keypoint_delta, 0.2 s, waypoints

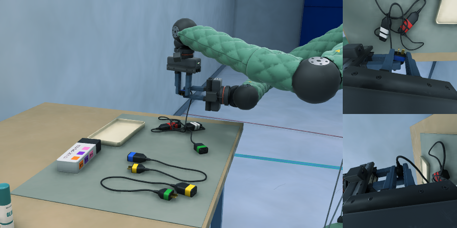R 62 338 1365, -96 0 28, -1 100 -2, 17. L 47 331 1349, -1 100 0, -86 0 51, 27. Camera 458, 1 29 96, 100 -2 0

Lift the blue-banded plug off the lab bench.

R499500500500518500501484501 L500499499489500509514500493
